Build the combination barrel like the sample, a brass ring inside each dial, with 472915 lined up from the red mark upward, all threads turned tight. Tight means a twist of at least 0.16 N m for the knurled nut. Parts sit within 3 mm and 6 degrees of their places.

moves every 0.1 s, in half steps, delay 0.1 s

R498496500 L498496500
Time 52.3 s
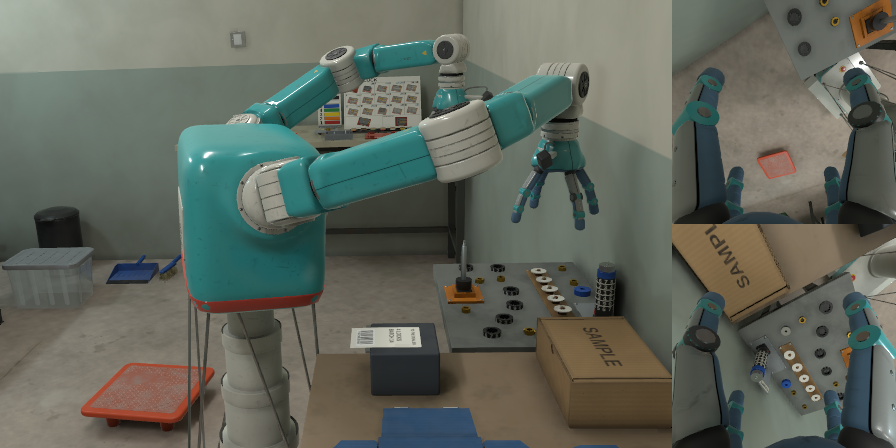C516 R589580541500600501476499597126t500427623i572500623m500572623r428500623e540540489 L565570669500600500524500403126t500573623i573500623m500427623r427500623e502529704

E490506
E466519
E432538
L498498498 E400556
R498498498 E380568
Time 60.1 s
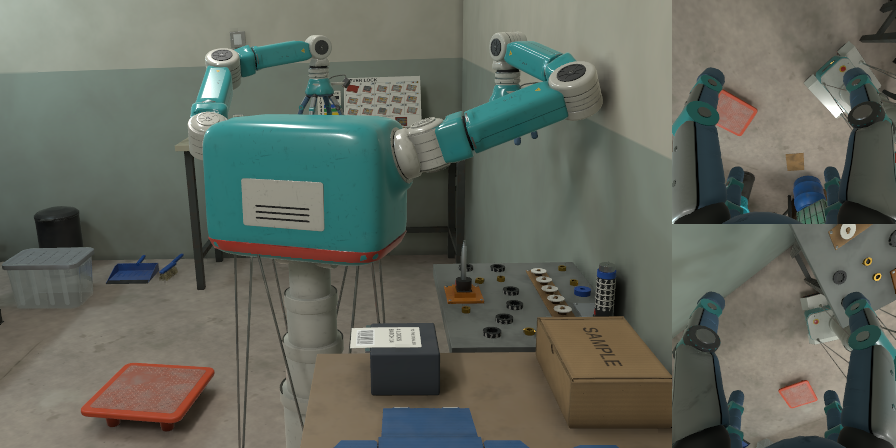C516 R601571685500600500401500486126t500427623i572500623m500572623r428500623e620538619 L486570780500600500593500463126t500573623i573500623m500427623r427500623e420529750

hold
hold
hold
hold
R491498509500486500500 L492498499
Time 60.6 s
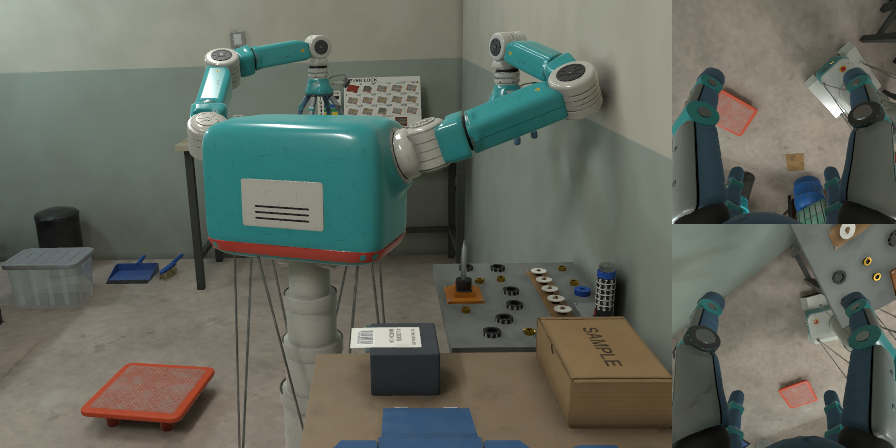C516 R601571685500600500401500486126t500427623i572500623m500572623r428500623e620538619 L486570780500600500593500463126t500573623i573500623m500427623r427500623e420529750

R478500519500468500500 L484498500
R457500537500444500500 L469498502
R443502552500422500500 L459498503
R434504563500408502500 L449498504
R432504566500402502500 L445498504
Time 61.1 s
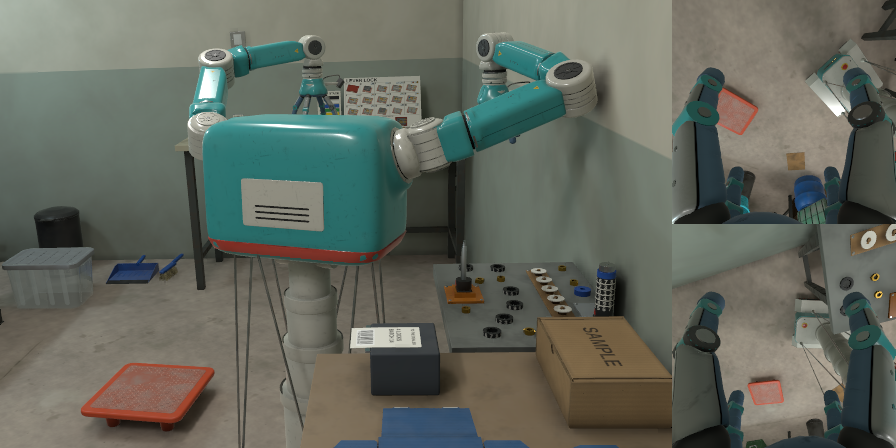C516 R593572692500600500414500449126t500427623i572500623m500572623r428500623e621538629 L480570780500600501593500463126t500573623i573500623m500427623r427500623e415529750

R432502566500400500500e489500595 L443496503
R432502564502400500500e481500592 L443496501
R430502564502402500500 L447496502
R430504564500402500500 L455496503
R432504564500400500500e463506590 L468496502
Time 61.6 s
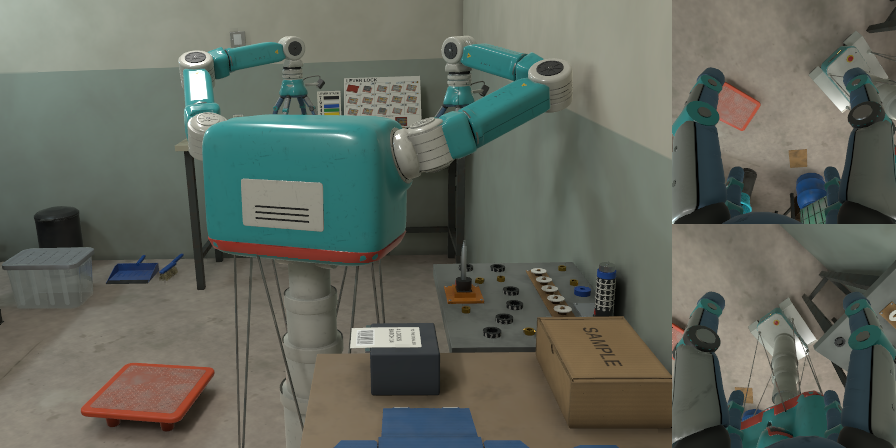C516 R576573708500600500479500402126t500427623i572500623m500572623r428500623e616539655 L467570781500600501593500463126t500573623i573500623m500427623r427500623e402530748

R432504564500400502500e456494579 L478498499
R432502562502400502500e453496575 L488498499
R432504562502402500500e447502576
R432504564500402500500e441496570
R432504564500402500500e438498565
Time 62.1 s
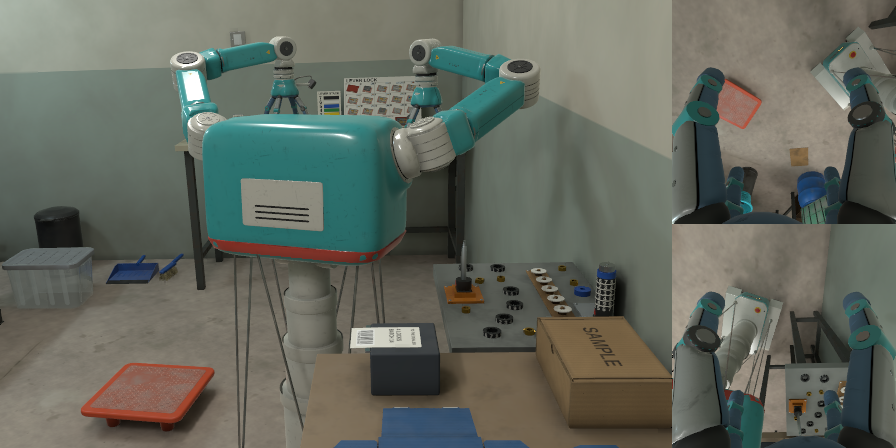C516 R557575725500600500565500424126t500427623i572500623m500572623r428500623e604539677 L460570782500600500593500463126t500573623i573500623m500427623r427500623e398530747

R439500557502410500500e441502557
R448502548502422500500
R462500534500444500500
R476500519500466500500
R489498507502484500500
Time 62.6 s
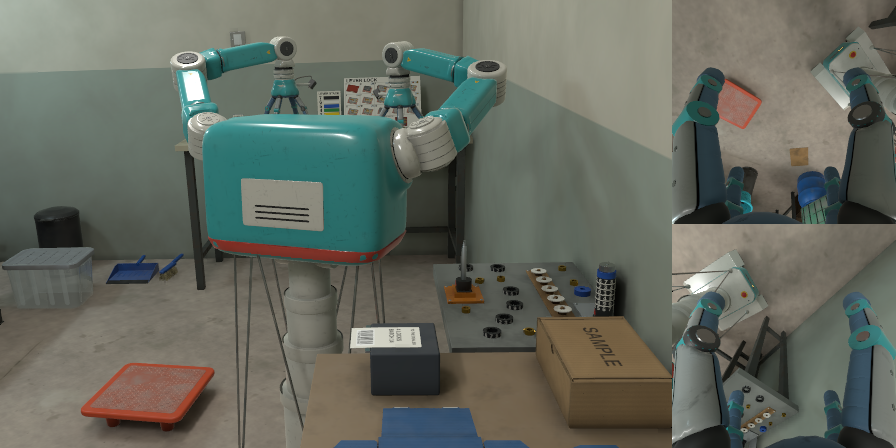C516 R541576741500600500600500493126t500427623i572500623m500572623r428500623e588540691 L460570782500600500593500463126t500573623i573500623m500427623r427500623e398530747

R498496500
R500496498
hold
hold
hold
R498496496 L498494496
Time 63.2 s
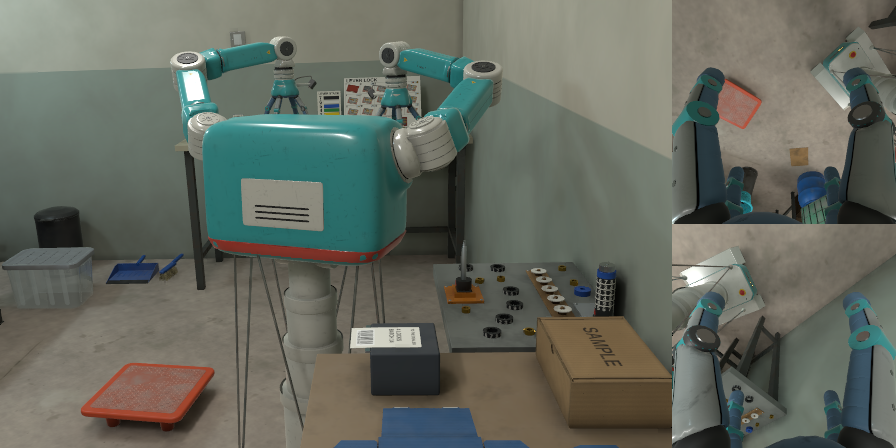C516 R539576742500600500600500504126t500427623i572500623m500572623r428500623e587540692 L460570782500600500593500463126t500573623i573500623m500427623r427500623e398530747

R498494496
hold
hold
hold
B500500496
B498500485
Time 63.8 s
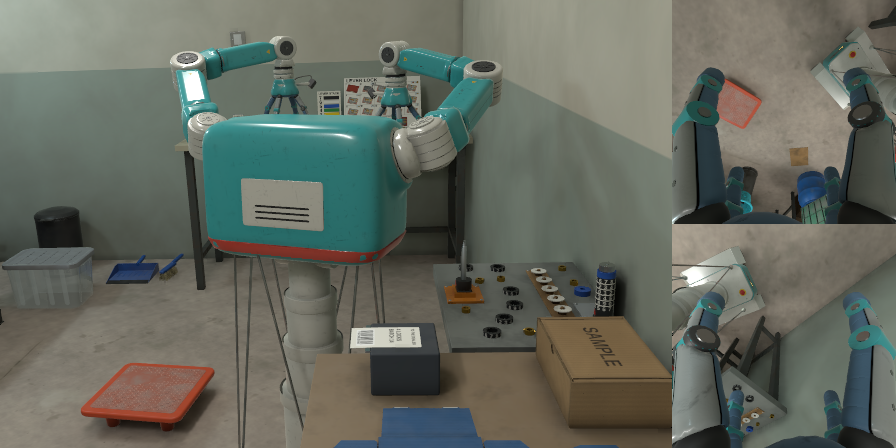C516 R538576742500600500600500504126t500427623i572500623m500572623r428500623e587540691 L460570782500600500593500463126t500573623i573500623m500427623r427500623e398530747

B496500468
R501496494 B494499451
L502496496 B493498440
L504498500 B492496432
R502500500 B491495427
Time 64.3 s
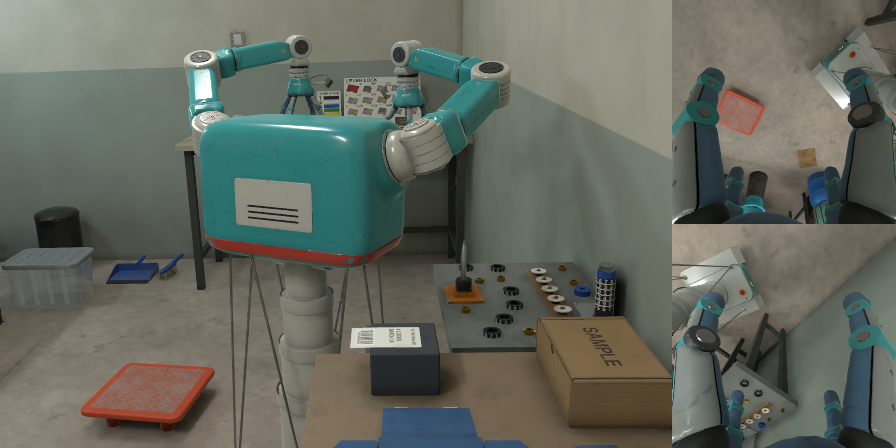C516 R546575734500600500600500494126t500427623i572500623m500572623r428500623e590540677 L472570781500600501589500454126t500573623i573500623m500427623r427500623e408530754

B492492428
B493490432
B495488442
B497486455
B499484474
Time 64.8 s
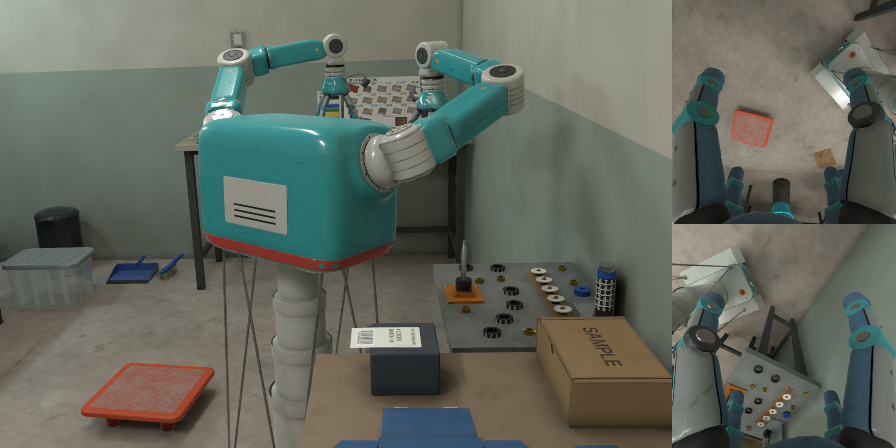C516 R561576714500600500596500471126t500427623i572500623m500572623r428500623e591540650 L500570777500600500575500434126t500573623i573500623m500427623r427500623e430530764

R499498502 B501483485
L494496500 B501482482
R497496497500500500500 L497496497 B501481474
R499496496 B501481461
L501498497 B501479450
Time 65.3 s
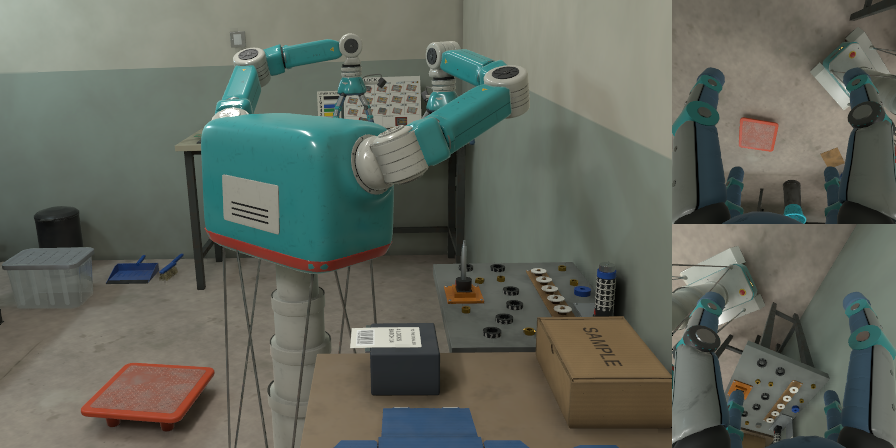C516 R566576708500600500593500464126t500427623i572500623m500572623r428500623e590540640 L509570775500600500571500429126t500573623i573500623m500427623r427500623e440530769

L504500501 B501478444
B501476436
R501498497 B501474433
B501471433
L502498499 B501468433
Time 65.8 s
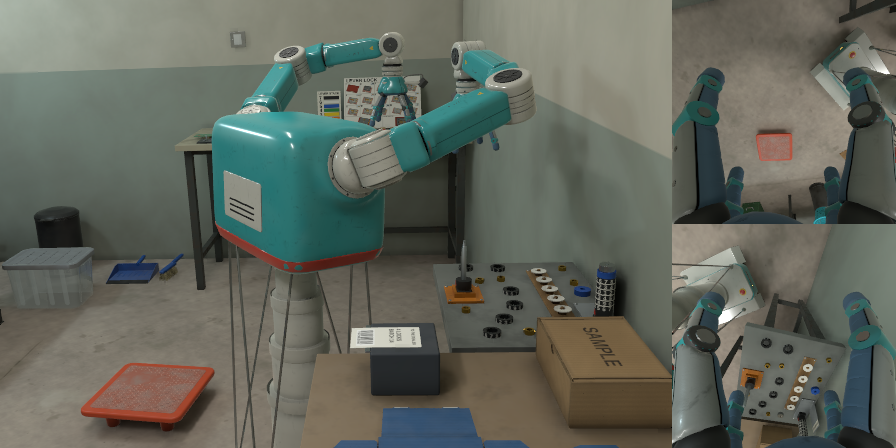C516 R579576685500600500581500442126t500427623i572500623m500572623r428500623e587540615 L542570764500600500550500413126t500573623i573500623m500427623r427500623e471530775

B501465437
B500463445
B500460457
B500457463
L496496499 B499455473
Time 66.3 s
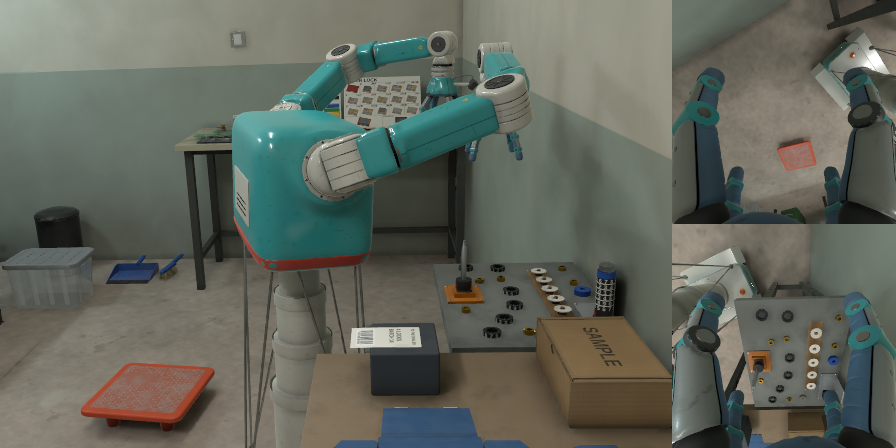C516 R588576658500600500563500422126t500427623i572500623m500572623r428500623e576540589 L573570745500600500525500403126t500573623i573500623m500427623r427500623e508530775

R503500500 B499453490
B497452495
hold
hold
R497496500 L497498500
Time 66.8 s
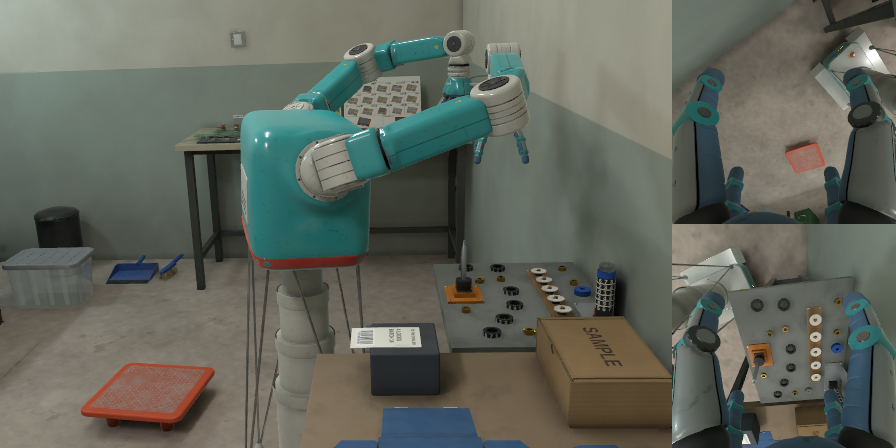C516 R590576652500600500558500418126t500427623i572500623m500572623r428500623e574540584 L580570739500600500519500402126t500573623i573500623m500427623r427500623e517530773

hold
hold
hold
B500500500 E505493
E523471
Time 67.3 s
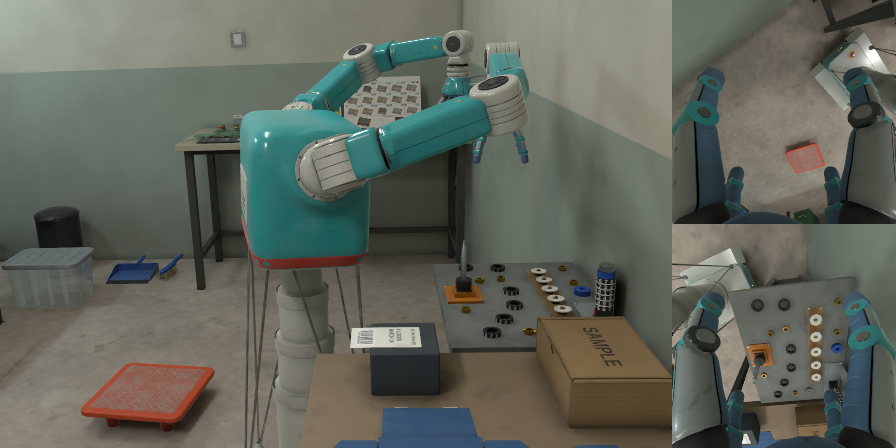C516 R590576652500600500557500418126t500427623i572500623m500572623r428500623e573540584 L580570739500600500519500402126t500573623i573500623m500427623r427500623e517530773

E549439
R498498493500502500500 L503498494500502500500 E573408
E586392
R496496501500500500500 L497496500500500500500 E584395
R501498504500498500500 L498500504 E566418
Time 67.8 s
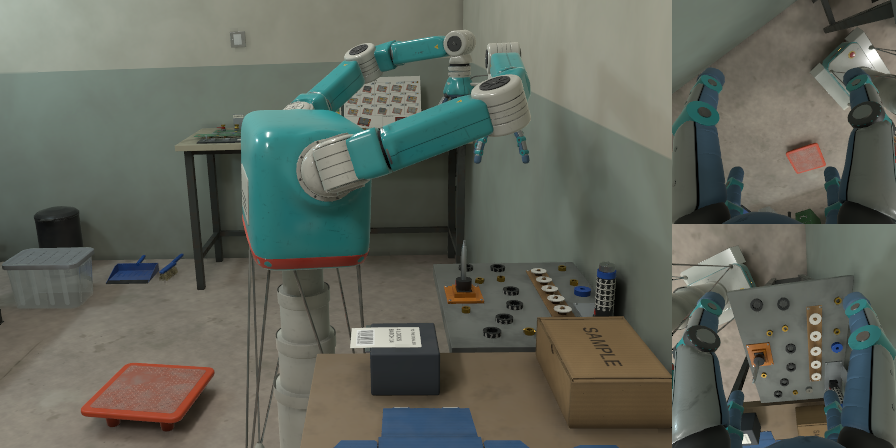C516 R590576651500600500557500418126t500427623i572500623m500572623r428500623e574540583 L581569739501600500518500402126t500573623i573500623m500427623r427500623e518530773

R502498503 L498500504500498500500
hold
hold
R497498499 L497496499
hold
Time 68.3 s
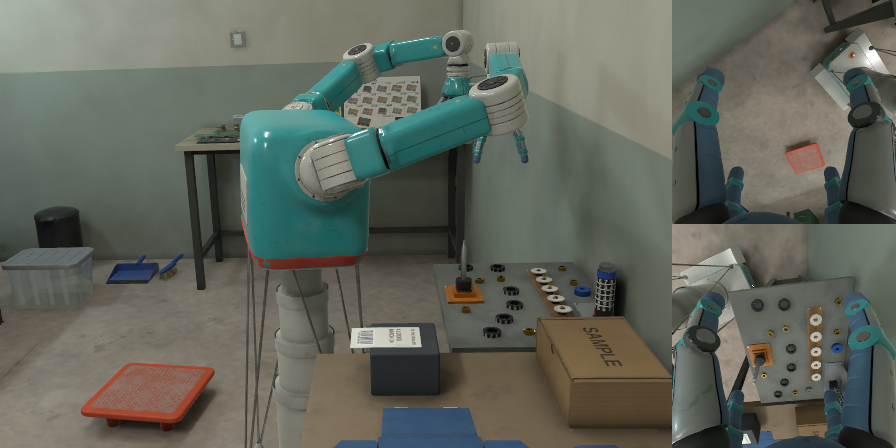C516 R590576652500600500557500418126t500427623i572500623m500572623r428500623e573540584 L580570740501600500519500402126t500573623i573500623m500427623r427500623e517530773

hold
hold
R494500496t500507500i494500500m500494500r506500500
R492508490500498500500t500512500i488500500m500488500r512500500
R487516484500496500500t500511500i489500500m500489500r511500500
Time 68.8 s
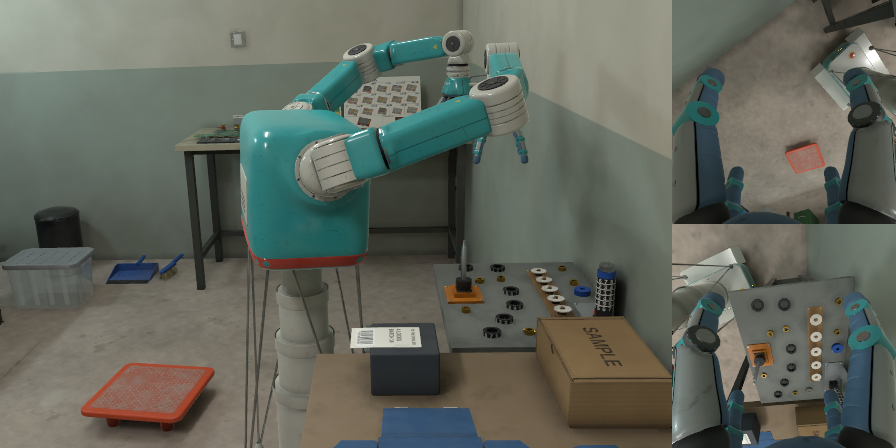C516 R590576652500600500557500418126t500428623i572500623m500572623r428500623e573540583 L580570739500600500519500402126t500573623i573500623m500427623r427500623e517530773

R484522476500494500500t500509499i490500499m500490499r510500499
R480528472500494500500t500506500i490500500m500490500r510500500
R480530472500492500500t500505500i489500500m500489500r511500500
R480530472500492500500t500505500i488500500m500488500r512500500
R480530472500492500500t500506500i489500500m500489500r511500500
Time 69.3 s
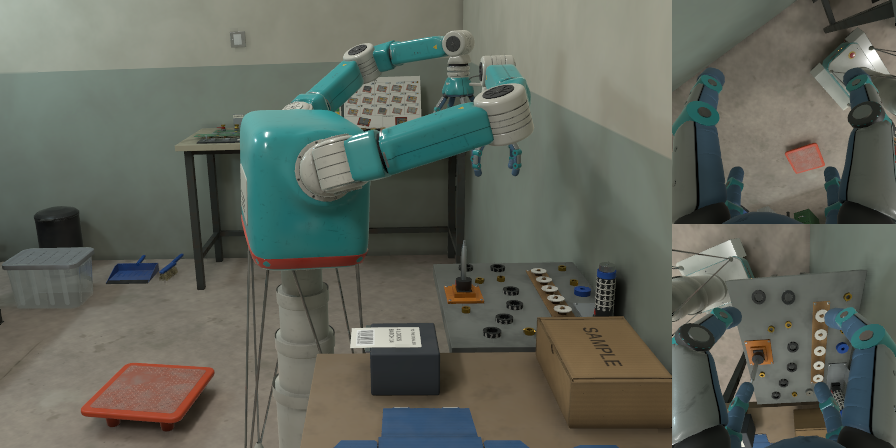C516 R586583646500600500562500421096t500444623i553500623m500553623r447500623e574544576 L580570739500600500519500402126t500573623i573500623m500427623r427500623e517530773

R480530472500490500500t500507500i489500500m500489500r511500500
R480530473500490500500t500508500i488500500m500488500r512500500
R481532475501490502500t500509500i488500500m500488500r512500500
R481534475501490502500t500509500i488500500m500488500r512500500
R481534475500490500500t500511500i494500500m500494500r506500500
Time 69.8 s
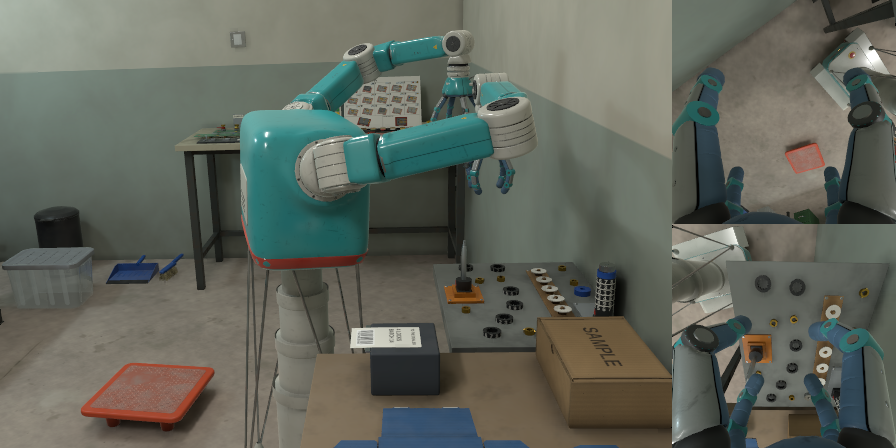C516 R581592638500600500568500427068t500455623i537500623m500537624r463500623e574549567 L580570739500600500519500402126t500573623i573500623m500427623r427500623e517530773

R484536476500490500500t500512500i495500500m500495500r505500500
R485536478500490500500i498500500m500498500r502500500
R485538480500490500500t500508497i485500495m500485495r515500495
R486540482500490500500t500503500i498500500m500498500r502500500
R487540484500488500500t500507498i491500497m500491497r509500497
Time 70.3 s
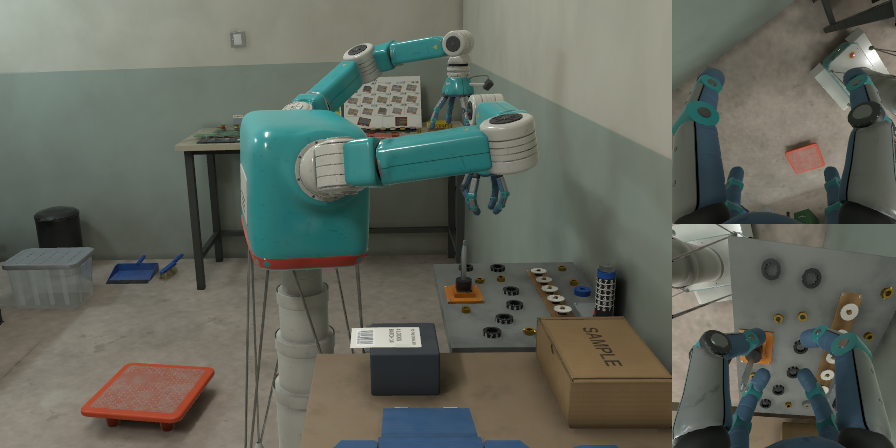C516 R577602632500600500575500434043t500470623i527500623m500526623r473500623e573554560 L580570739500600500519500402126t500573623i573500623m500427623r427500623e517530773

R489540485500488500500t500515495i483500492m500483492r517500492
R490540487500490500500t500500501i505500501m500505501r495500501
R492542490500492500500
R493544494500492500500
R497544497500490500500
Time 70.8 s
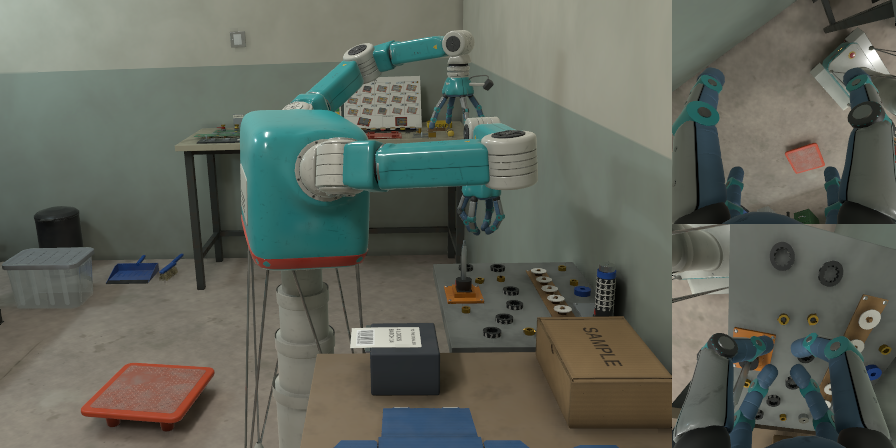C516 R575614629500600500581500441032t500476622i521500621m500521621r479500621e573561556 L580570739500600500519500402126t500573623i573500623m500427623r427500623e517530773

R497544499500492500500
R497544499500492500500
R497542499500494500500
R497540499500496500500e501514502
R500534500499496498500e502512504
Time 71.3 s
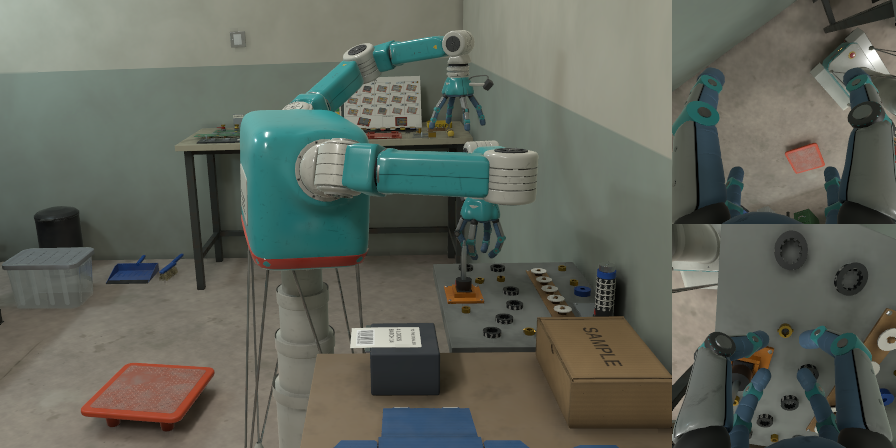C516 R575627628500600500585500447042t500472623i528500623m500528623r472500623e573568556 L580570739500600500519500402126t500573623i573500623m500427623r427500623e517530773

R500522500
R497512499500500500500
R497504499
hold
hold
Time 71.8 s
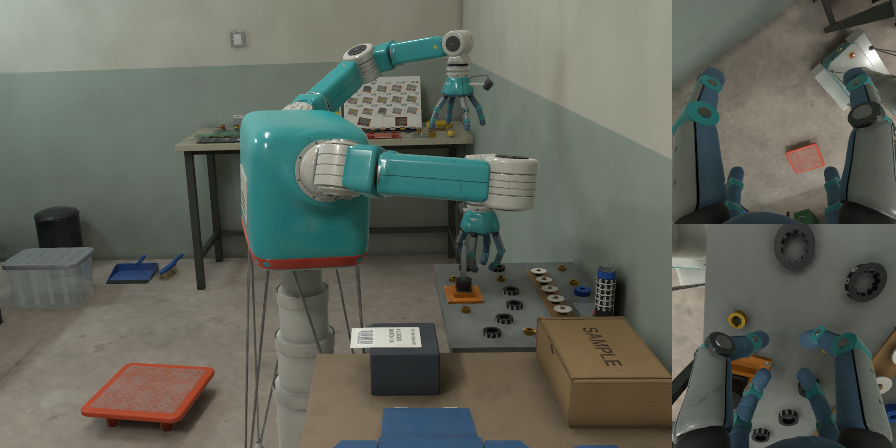C516 R575633628500600500586500448042t500472623i528500623m500528623r472500623e573570557 L580570739500600500519500402126t500573623i573500623m500427623r427500623e517530773

hold
hold
R494490500
R488484503500504500500
R473482507500530500500
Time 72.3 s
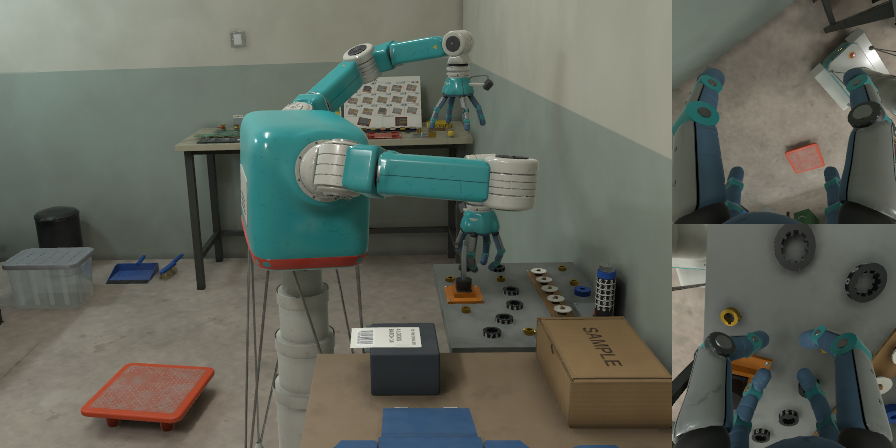C516 R574632628500600500586500449042t500472623i528500623m500528623r472500623e573570557 L580570739500600500519500402126t500573623i573500623m500427623r427500623e517530773

R456484509500558500500
R446490511499576498500
R447498513499582498500
R454510510500576500500
R464518508500562500500
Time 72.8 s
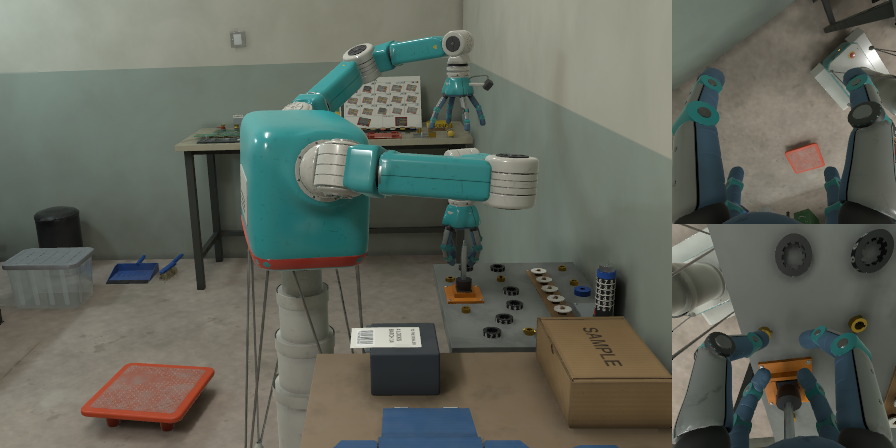C516 R564630631500600500549500413042t500472623i528500623m500528623r472500623e574571559 L580570739500600500519500402126t500573623i573500623m500427623r427500623e517530773

R480520504500540500500
R490516502500520500500
hold
R497500499
hold
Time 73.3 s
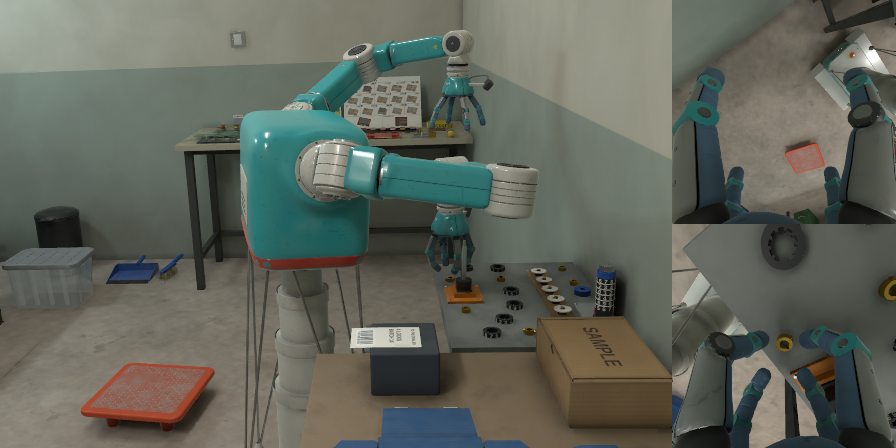C516 R559634632500600500519500402042t500472623i528500623m500528623r472500623e574575561 L580570739500600500519500402126t500573623i573500623m500427623r427500623e517530773

hold
R500500500500462500500t500505500i496500500m500496500r504500500
R498504501500422500500
R498514501500406500500t500505500i496500500m500496500r504500500
R498522501500412500500t500504500i496500500m500496500r504500500
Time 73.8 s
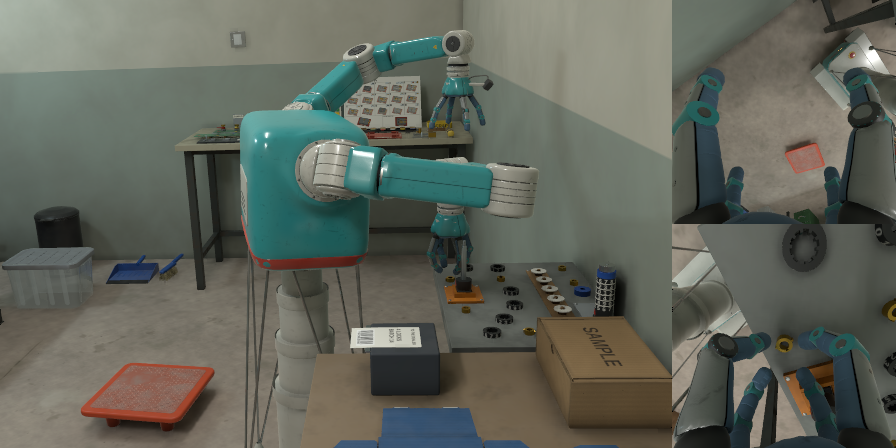C516 R559635632500600500545500411036t500476623i525500623m500525623r475500623e574575562 L580570739500600500519500402126t500573623i573500623m500427623r427500623e517530773

R498524501501444502500t500503500i496500500m500496500r504500500
R498518501501478502500t500504498i495500498m500495498r505500498
R499512498t500511495i485500493m500485493r515500493
R497506499t500502499i497500499m500497499r503500499
Rt500505498i492500497m500492497r508500497
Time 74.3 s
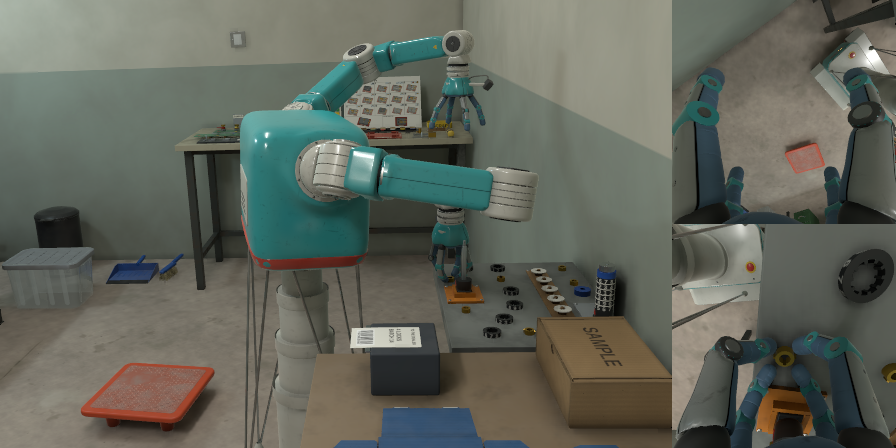C516 R559641632500600500578500437020t500483621i517500621m500517621r483500621e574577562 L580570740500600500519500402126t500573623i573500623m500427623r427500623e517530773

R498498501t500504498
Rt500504499
Ri497500499m500496499r504500499
R500496500t500501500i498500500m500498500r502500500
R500482500i499500500m500499500r501500500
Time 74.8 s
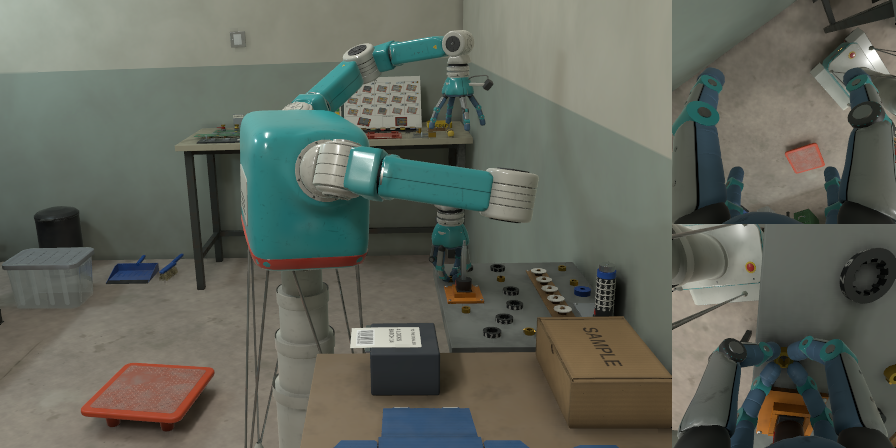C516 R559641632499600500578500437014t500486621i514500620m500514620r486500620e574577562 L580570740500600500519500402126t500573623i573500623m500427623r427500623e517530773

R497464499501500497500t500499500i501500500m500501500r499500500e502472499
R497434499t500498499i502500499m500502499r498500499
R498408501500500500500t500496499i503500499m500503499r497500499 L497498499
R500394500t500491501i508500501m500508501r492500501
R500392500t500491502i510500502m500510502r490500502
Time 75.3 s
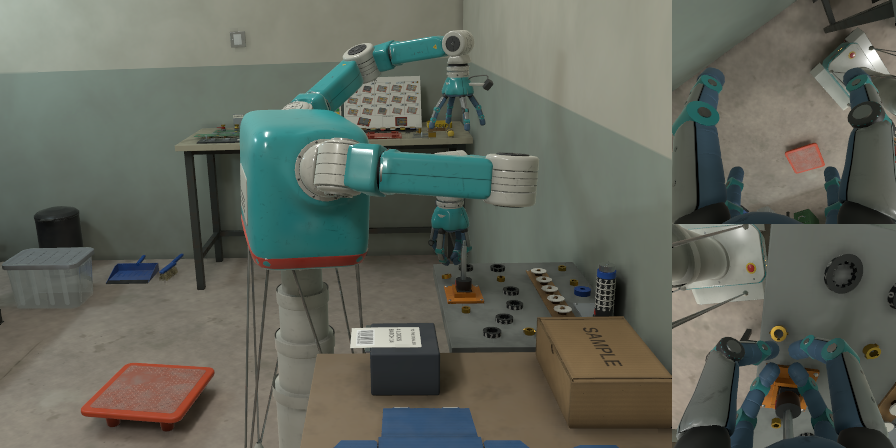C516 R559628632500600500578500437018t500484620i515500620m500515620r485500620e575569561 L580570739500600500519500402126t500573623i573500623m500427623r427500623e517530773

R497398499t500492502i509500503m500509503r491500503
R497412499i506500502m500506502r494500502
R498438501t500497501i504500502r496500502
R498462501m500502501r498500501
R500482500
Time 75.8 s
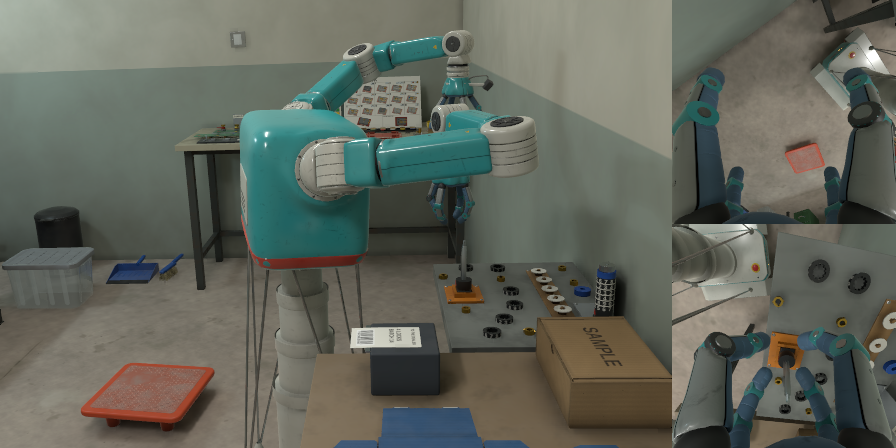C516 R559606632500600500578500437038t500474622i526500622m500526623r474500622e574554561 L580570739500600500519500402126t500573623i573500623m500427623r427500623e517530773

R500492500r499500500
Rm500501500
hold
hold
R493506505
